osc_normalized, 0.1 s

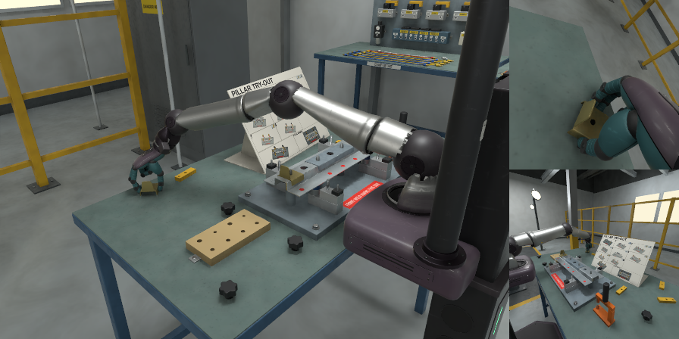R 777 274 -5, 0 0 -100, 68 73 0, 46, tips 15 14 124, 23 76 125, 6 76 125, -10 41 58, -21 40 52. Base. Camera -244 794 591, 64 -62 -45, -71 -71 -4

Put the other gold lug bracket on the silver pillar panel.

[0.000, 0.000, 0.000, 0.000, 0.000, 0.000, 0.35, 0.000, 0.000, 0.000, 0.000, 0.000, 0.000, 0.000, 0.000, 0.000, 0.000, 0.000, 0.000, 0.000, 0.000, 0.000, 0.000, 0.000, 0.000]
